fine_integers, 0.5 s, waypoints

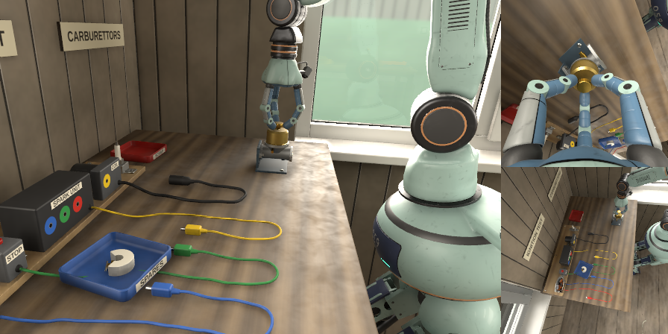R 286 -129 114, 1 0 -100, -18 98 0, 25, tips 0 -21 146, 18 10 146, -17 10 147. Base. Camera 403 728 325, -6 -93 -36, -100 5 4
28591,-12917,11444,-2825,31211,59,2533,0,-2114,14620,1798,1047,14606,-1711,1044,14672,0,0,0

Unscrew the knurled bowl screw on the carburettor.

28594,-12911,11429,14134,28036,74,2824,0,-2210,14620,1944,1138,14658,-1949,1109,14675,2,4,1
